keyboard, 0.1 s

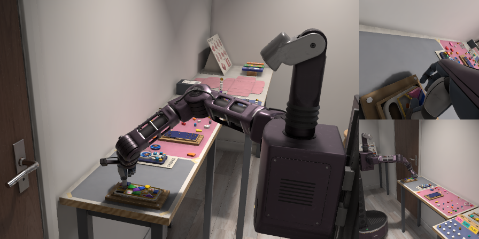R -174 652 1145, 1 100 0, -23 0 97, 20, tips 14 17 91, 14 62 92, 6 36 62, -8 34 55, -18 33 50. Base. Camera 1500, 1 34 94, 100 -3 0

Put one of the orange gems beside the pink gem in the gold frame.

> d4 r8 w4 q1 z3
